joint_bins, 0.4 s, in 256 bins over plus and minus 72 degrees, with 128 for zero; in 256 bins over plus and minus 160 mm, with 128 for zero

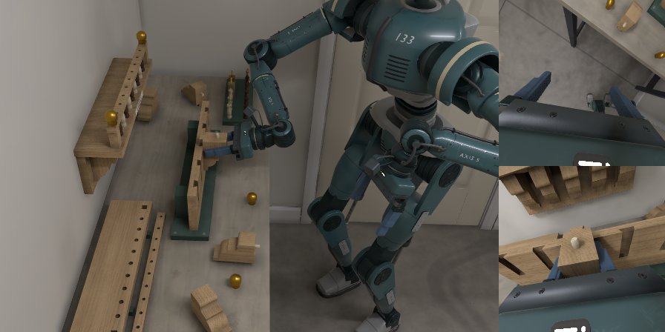R joints 60 22 -95 94 -11 -102 107, 562 -150 133, 84 -49 -26, -50 -86 1, 44. L joints 31 80 -26 130 75 -82 34, 396 330 221, 35 -5 -93, -18 -98 -1, 110. Torso joints 437. Base. Camera 1068 970 1094, -38 -67 -64, -88 48 2

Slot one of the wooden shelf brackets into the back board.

124 126 126 122 126 131 132 80 128 128 128 128 128 128 128 255 128 128 128 128
